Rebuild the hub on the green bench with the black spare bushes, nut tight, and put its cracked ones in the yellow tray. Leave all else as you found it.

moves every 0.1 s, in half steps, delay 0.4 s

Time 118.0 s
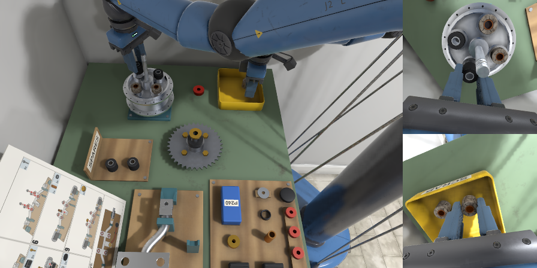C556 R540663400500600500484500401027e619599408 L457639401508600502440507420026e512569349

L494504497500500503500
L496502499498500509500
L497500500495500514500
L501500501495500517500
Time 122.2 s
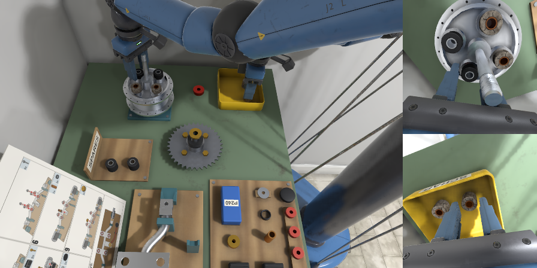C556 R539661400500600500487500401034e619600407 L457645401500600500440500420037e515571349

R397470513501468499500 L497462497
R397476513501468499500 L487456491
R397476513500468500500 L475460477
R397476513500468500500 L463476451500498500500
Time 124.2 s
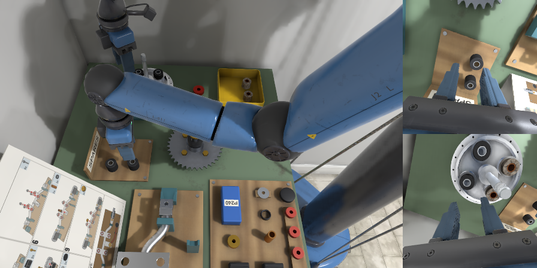C556 R450635394500600500558500419038e528562401 L457656340500600500514500401037e532594316

R501540501
R500528500499500501479
hold
hold
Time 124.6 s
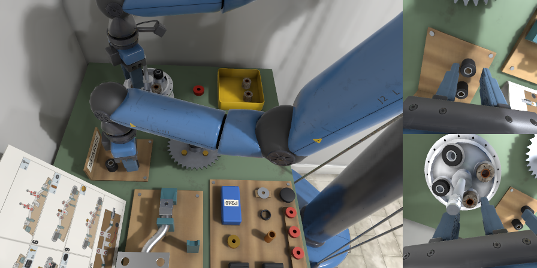C556 R456641386500600500558500419038e534569397 L457661337500600500516500401037e533594314

hold
hold
hold
hold
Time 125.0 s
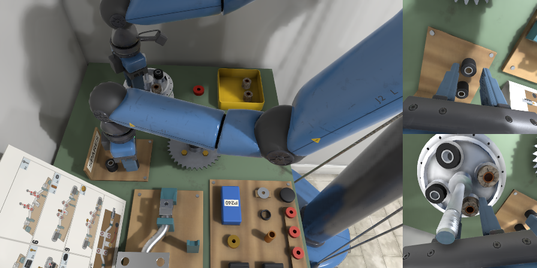C556 R456646386500600500558500419028e533568397 L457661337500600500516500401037e533594314

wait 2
R500490500 L500506503
R500480500 L499514504
R500466500 L500516503
R500452500 L504514501500500500479
R500446500501500501500 L507506501
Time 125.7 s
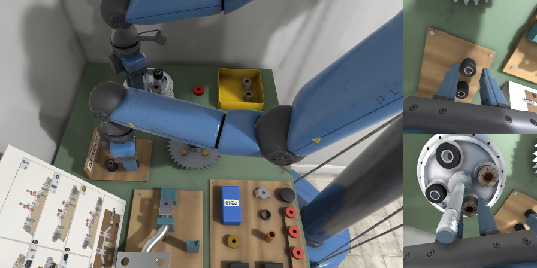C556 R456646386500600500558500419027e533568397 L457661338500600500516500401037e533594314

R501448499
R507476498
hold
hold
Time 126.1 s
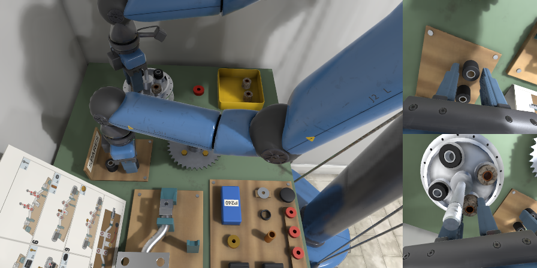C556 R456642387501600499558499419027e535570397 L456665338501600500516500401037e532594315

hold
hold
hold
hold
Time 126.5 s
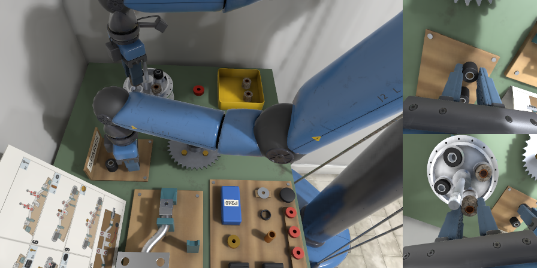C556 R457636386500600500558500419027e535570397 L457665338500600500516500401027e532594315

hold
R509498487
R523494472 L500498500
R544492459 L500484500
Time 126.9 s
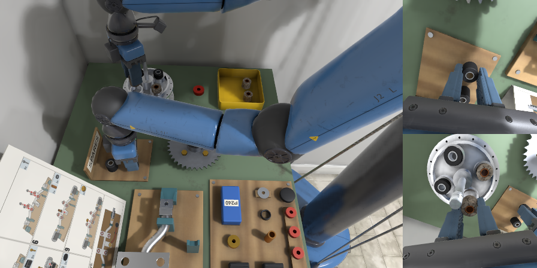C556 R456637386500600500558500419027e535570397 L457665338500600500516500401027e532594315

R567492461 L500464500
R583496491 L502438507500498500500
R589498526500498500500 L502418518500492500500
R591502552499494499500 L500422548500464500500
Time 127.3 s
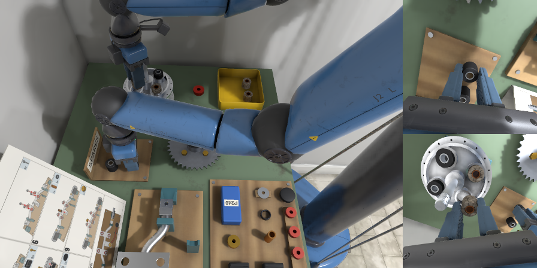C556 R459636382500600500558500419027e537573396 L457665338501600500516500401027e532594315

R590506562499490499500 L499436577499436499500
R590514564500488497500 L497446594499418499500
R590520564501486499500 L497454596500414500500
R587528562501486499500 L498462598501436501500
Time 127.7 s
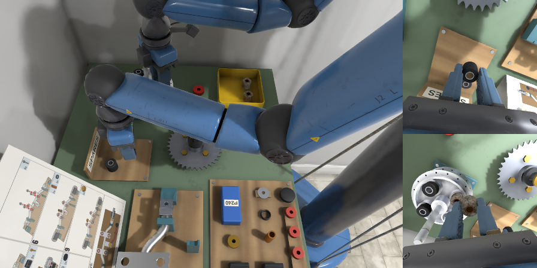C556 R477635382499600500559501419027e553586396 L457650341500600500522500402027e533594315

R587534559501484499500 L499470601501462501500
R587538559500484500500 L499480601500482500500
R585540558500486500500 L498490595
R582544552501488499500 L498496574
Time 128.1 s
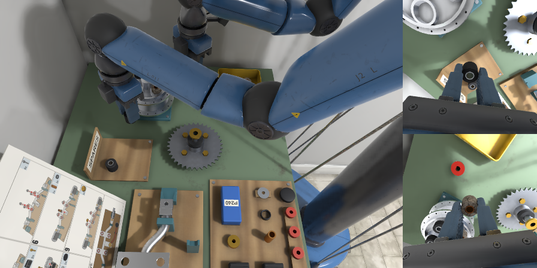C556 R497638396500600500567500425027e573596403 L456639361500600500572500431027e528590324

R577546542501490499500 L498498547
R561536528500492500500 L500498521
R538524515 L500498503
R517512505
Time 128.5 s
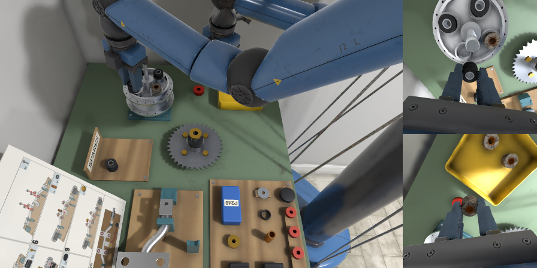C556 R516647409500600500575500433027e593600406 L456636383500600499580499440027e522583335

hold
hold
hold
R500512500 L500504500500500497500
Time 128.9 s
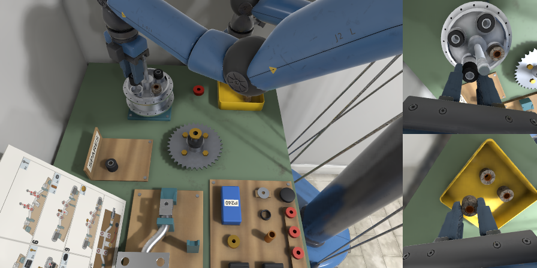C556 R528654414500600500578500437027e606601406 L456636387500600500580500440027e520581339

R500526500 L500508500498500496500
R500542500 L500514500492500491500
R500550500 L500522500489500485500
R500540500 L499520501491500486500
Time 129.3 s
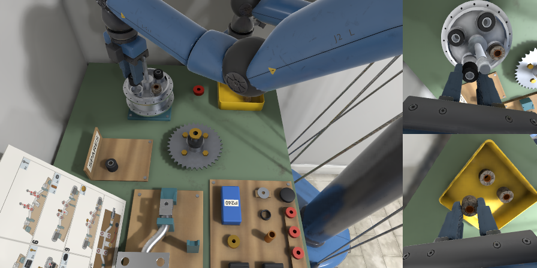C556 R528655414500600500578500437027e607601406 L456636387500600500580499440027e520581339

R500524500500498500510 L499516501494500492500
R500510500500498500507 L501510501
R501502499 L503506500
L499504501500500500500
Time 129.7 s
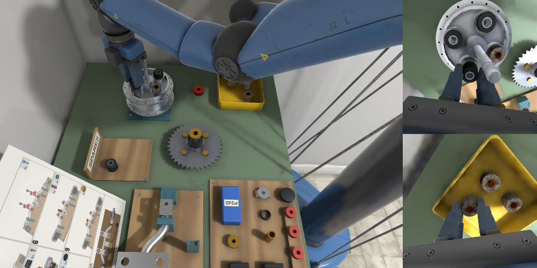C556 R528664414500600500578500437027e607601406 L456640387509599494579489440027e516576342

L495502503
L495504503505500507500
L499502501509500514500
L501502499512500516500
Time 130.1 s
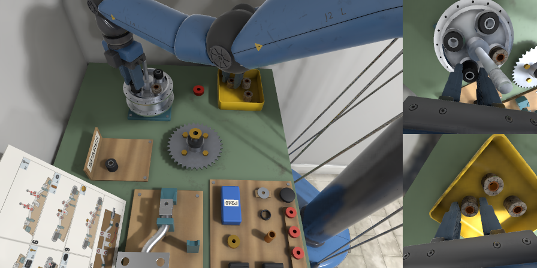C556 R528666414500600500578500437034e607601406 L456642387511599492579486440027e513573344

L503500497511500515500
L503500497506500508500
hold
hold
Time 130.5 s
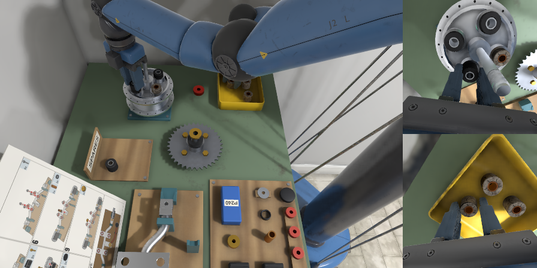C556 R528666414500600500578500438034e607601406 L456643387505600496580493440027e515575343

hold
hold
hold
hold
hold
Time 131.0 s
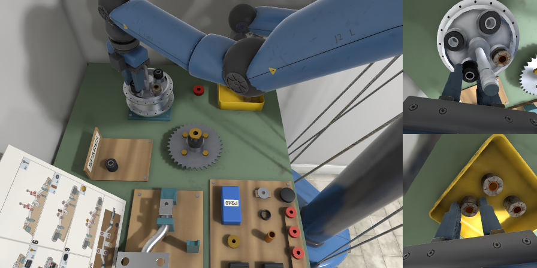C556 R528666414500600500578500437034e607601406 L456643387500600500580500440027e520581339

L503508497
L503514497
L503524497
L503532497
L503536497
L503542497
L503538497
L503528497
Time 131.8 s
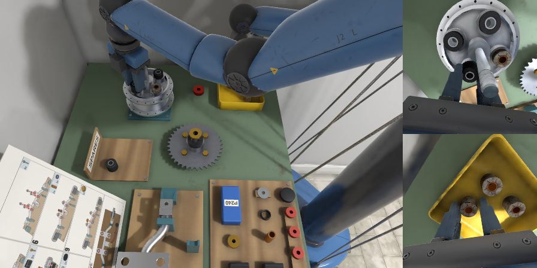C556 R528666414500600500578500437034e607601406 L456644387499600500580501440027e520581339

L503520497
L503510497
L503502497
L501496499
